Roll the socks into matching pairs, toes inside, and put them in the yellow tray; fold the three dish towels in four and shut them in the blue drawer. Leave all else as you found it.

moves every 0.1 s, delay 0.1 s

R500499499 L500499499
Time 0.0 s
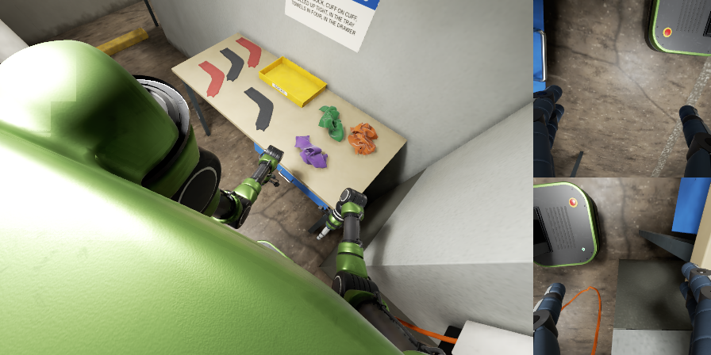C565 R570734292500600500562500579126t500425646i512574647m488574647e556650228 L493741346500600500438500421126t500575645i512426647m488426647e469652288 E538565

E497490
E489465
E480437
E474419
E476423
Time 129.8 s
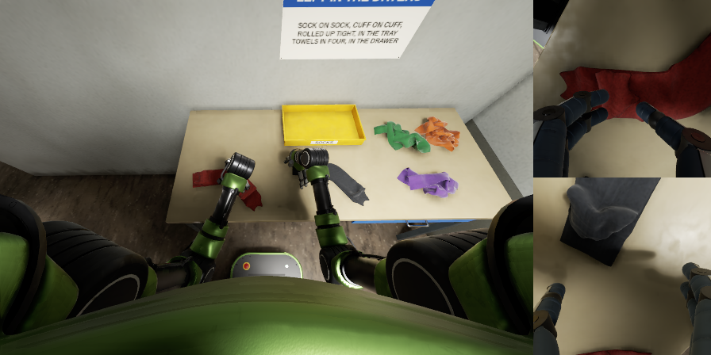C563 R535698355500600500551500414126t500425645i512574647m488574647e556653255 L474693338503600495441506580030t500524645i512477647m488477647e449654250 E500563

L510504485516500511500
L509504488514500509500
L507504490511500507500
L504503493507500505500
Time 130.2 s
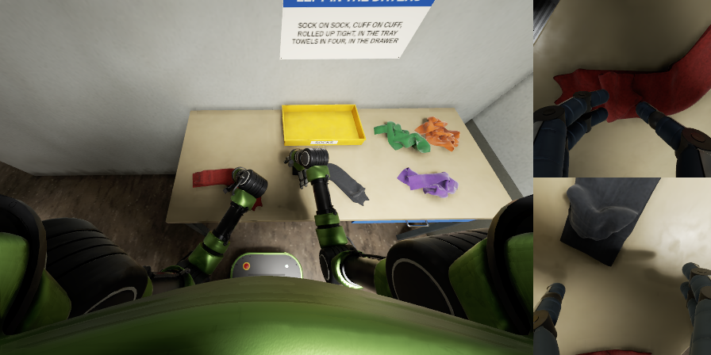C563 R535698355500600500551500414126t500425645i512574647m488574647e556653255 L477694334491599512441485580030t500524645i512477647m488477647e446654242 E500563

hold
hold
hold
hold
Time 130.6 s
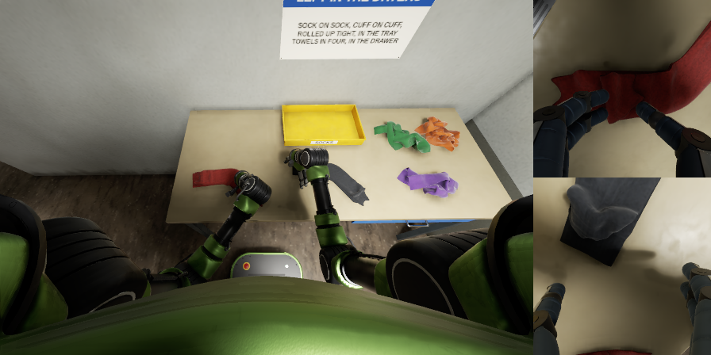C563 R535698355500600500551500414126t500425645i512574647m488574647e556653255 L477695333488598516442480579030t500524645i512477647m488477647e444654240 E500563

hold
L500500500 B499500500
L500500503 B496500500
L500499506 B493500500
L500499509 B491500500
L501499512 B489500500
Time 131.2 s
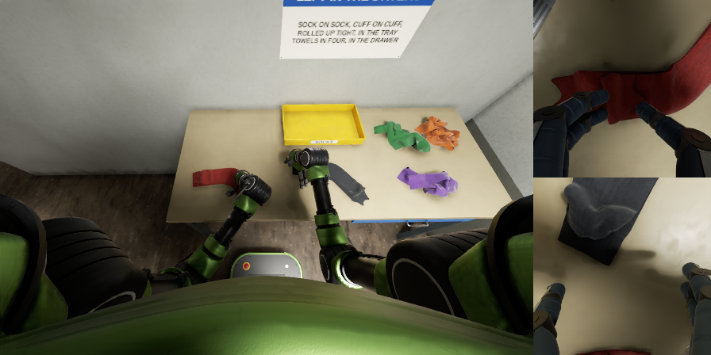C563 R535698354500600500551500414126t500425645i512574647m488574647e556653254 L477695333488598516442480579030t500524645i512477647m488477647e444654240 E500563

L501499516 B486500500
L501499518 B485501500
L500499519 B485501500
L500499519 B485500500
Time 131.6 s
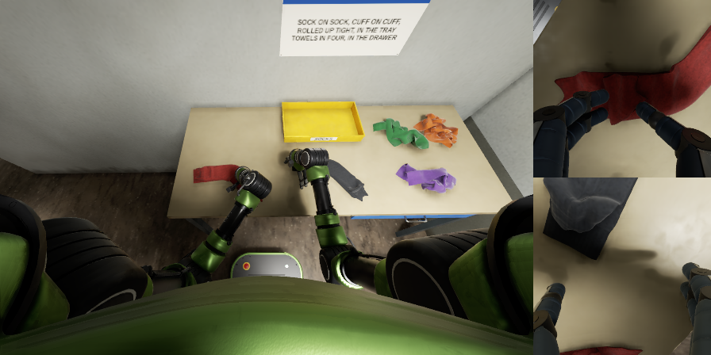C563 R536700358500600500551500414126t500425645i512574647m488574647e557655258 L479697342488598516442480579030t500524645i512477647m488477647e448656248 E500563

L499500520 B484500500
L500499519 B485500500
L500499517 B486501499
L500499516 B488500500
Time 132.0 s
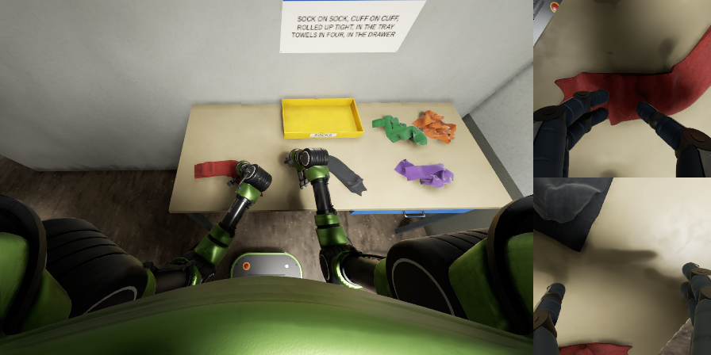C563 R533703354500600500552500414126t500425645i512574647m488574647e554658254 L476700344488598516442480579030t500524645i512477647m488477647e448659248 E500563

L500500514 B490500500
L500500511 B493500500
L501500507 B495500500
L500499504
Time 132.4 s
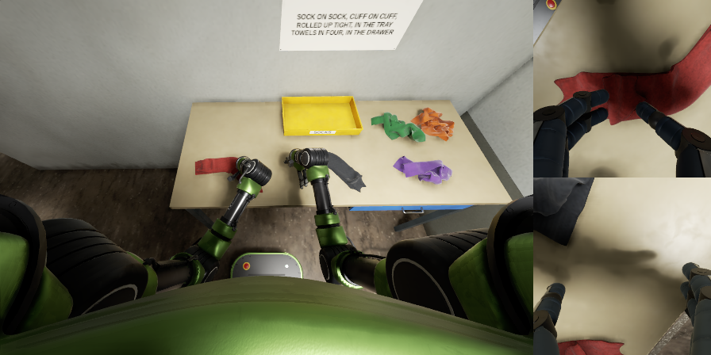C564 R537701355500600500551500414126t500425645i512574647m488574647e557656255 L479698350488598516442480579030t500524645i512477647m488477647e453656253 E500563

hold
hold
hold
hold
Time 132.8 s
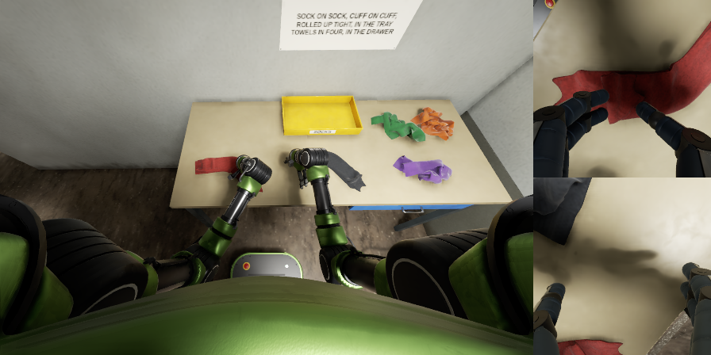C564 R537701355500600500551500414126t500425645i512574647m488574647e557656255 L479698351488598516442480579030t500524645i512477647m488477647e453656254 E500563

hold
L502499497499500499500t500504500i500495500m500495500
L505500495498500498500t500513500i500487500m500487500
L508500492496500497500t500516500i500484500m500484500
L510501490495500496500
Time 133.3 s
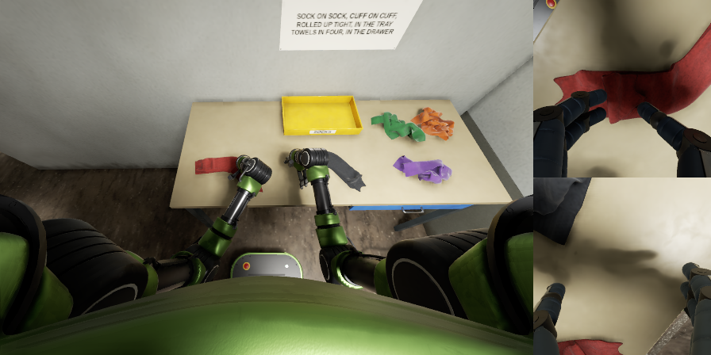C564 R537701355500600500551500414126t500425645i512574647m488574647e557656254 L480698350489598515442481579038t500528645i512473647m488473647e453656253 E500563

L511503489494500495500
L511504489493500495500
L509507491493500495500
L507509492494500496500
